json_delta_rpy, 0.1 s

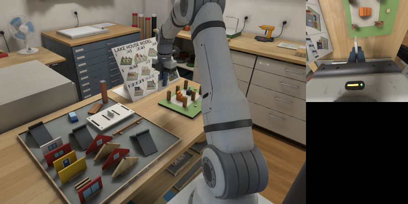R 580 -298 141, 0 0 -100, -99 -14 0, 5. Base. Camera -56 345 585, 63 -57 -52, -67 -74 1

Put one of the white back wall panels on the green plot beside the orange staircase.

{"arm": {"position": {"x": 4.7, "y": -23.0, "z": -0.7}, "grip": 0.00}}
